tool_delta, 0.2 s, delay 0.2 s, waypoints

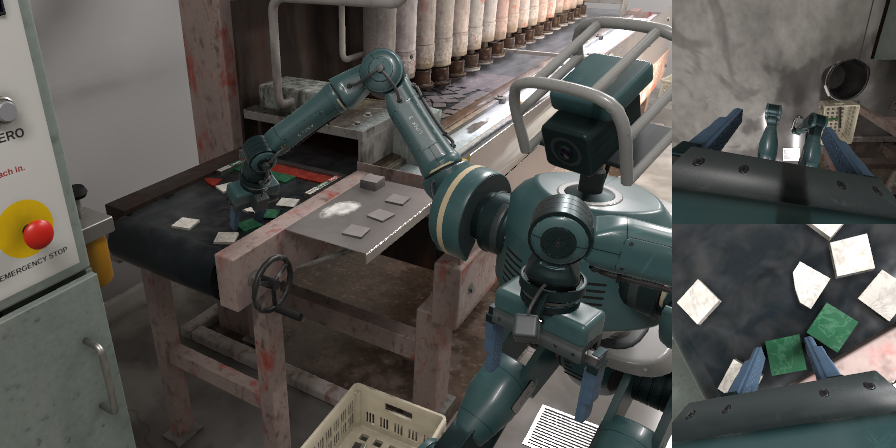R -220 617 1278, -25 90 35, 80 -1 60, 56. L 230 503 574, 0 100 0, -68 0 73, 110. Base. Camera 1433, -1 44 90, 100 2 0

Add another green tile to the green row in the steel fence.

R499500501501500499485 L500500500 B500499500
